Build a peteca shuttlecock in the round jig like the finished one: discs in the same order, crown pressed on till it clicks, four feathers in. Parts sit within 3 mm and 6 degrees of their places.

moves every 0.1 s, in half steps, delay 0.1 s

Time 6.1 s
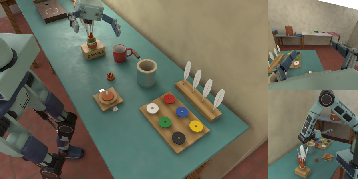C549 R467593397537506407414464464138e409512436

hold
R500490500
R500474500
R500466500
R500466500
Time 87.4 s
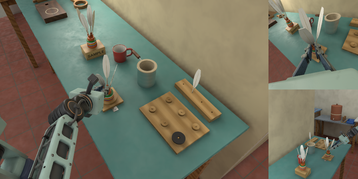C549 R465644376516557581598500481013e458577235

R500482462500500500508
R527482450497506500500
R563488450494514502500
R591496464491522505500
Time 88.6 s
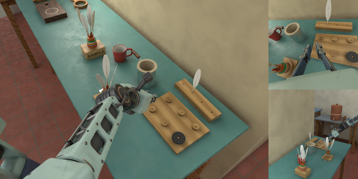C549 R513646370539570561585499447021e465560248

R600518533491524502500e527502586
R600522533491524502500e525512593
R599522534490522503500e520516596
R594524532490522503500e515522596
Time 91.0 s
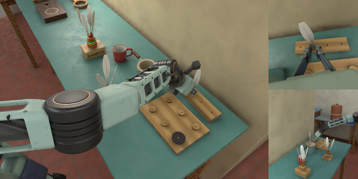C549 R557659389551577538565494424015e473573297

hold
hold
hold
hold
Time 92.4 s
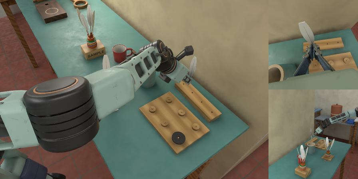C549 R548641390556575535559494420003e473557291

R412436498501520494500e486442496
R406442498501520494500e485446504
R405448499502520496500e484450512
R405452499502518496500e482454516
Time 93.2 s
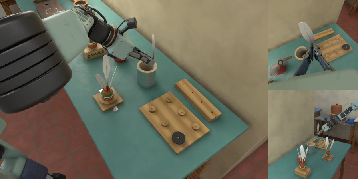C549 R508617389570568522535493407003e466535293

R398460499502518496500e476468550
R395464499502518496500e473472557
R395476499501520494500e473482570
R395492496501522494500e473496582
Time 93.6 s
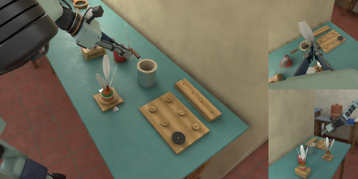C549 R486608389575565514524494403003e461528303

R403526497501524494500
R412558495502524493500e459514609
R431582496502520493500e448512608
R445592495502518496500e450522598
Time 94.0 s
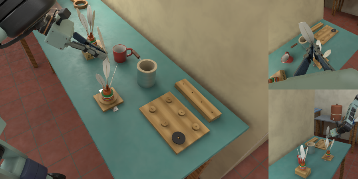C549 R466613388580560503507495400003e454528323

R457596494502518499500e459540586
R464592493500516497500e463546575
R484570492502510499500e471532551
R505544496502504499500e489516521
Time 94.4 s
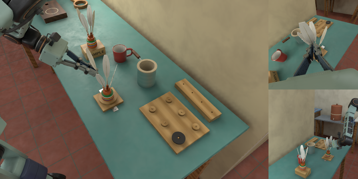C549 R456632387582557493494496400003e445536343

R510522497501502502500
R504508499
hold
hold
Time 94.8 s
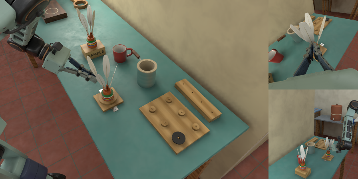C549 R457639386582556491491497400003e443539346

R506498498496500498500
R512496496493500498500
R510498497494502499500
hold
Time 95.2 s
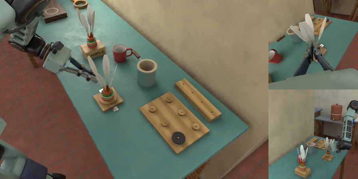C549 R458638386582556490491495401003e443539346

hold
hold
R500506500
R501514502
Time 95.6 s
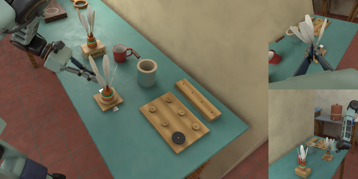C549 R459638386582556489490494401003e443539346

R503518500500502500500
R504518499
R504520499
R504520499
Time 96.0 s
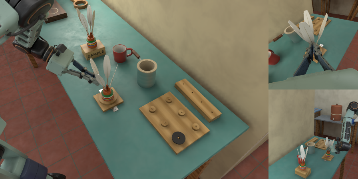C549 R459642386582555488489494401003e443541347

R502512499
hold
hold
hold
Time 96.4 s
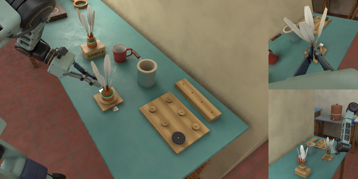C549 R460644385582555488490494401003e444543348

hold
R500500500500500500510
R500500500499500498507
hold
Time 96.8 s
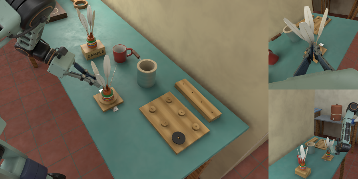C549 R460644385582555488490494401007e444543347

R500500500500500500500
hold
hold
hold
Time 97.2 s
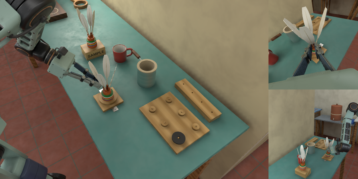C549 R460644385582555488490494401013e443543348

R484492502
R464482506e489496509
R443466509501500502500e482486509
R433452509502502503532e467464510
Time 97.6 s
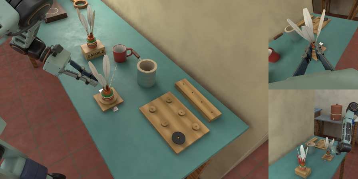C549 R455641386582555488490494401013e442542349

R429440510505504503500e447436511
R426434510507504505500e445430505
R431434509505504506500e459444497
R439440507505504506500
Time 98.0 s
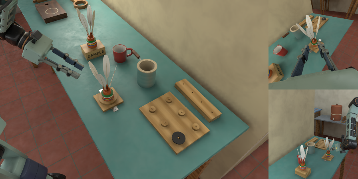C549 R439628389580559489488498401044e433531351

R454454506504504505500
R468470505502504503500e476474499
R484486502e482482499
R496496501
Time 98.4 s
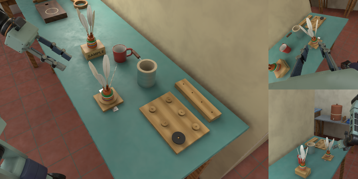C549 R430619390578561489485500401045e427523350

hold
hold
R500500500
hold
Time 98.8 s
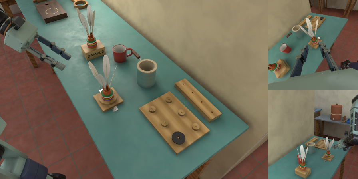C549 R430619390578561488485500401045e426523350

hold
hold
hold
hold
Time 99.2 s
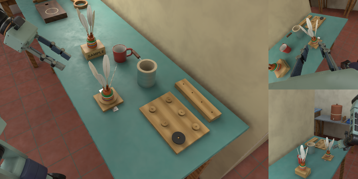C549 R430619390578561488485500401045e426523350

hold
hold
hold
hold
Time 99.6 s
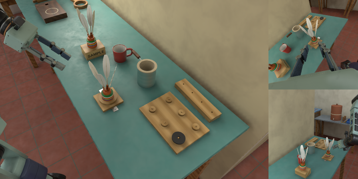C549 R430619390578561488485500401045e426523350

done
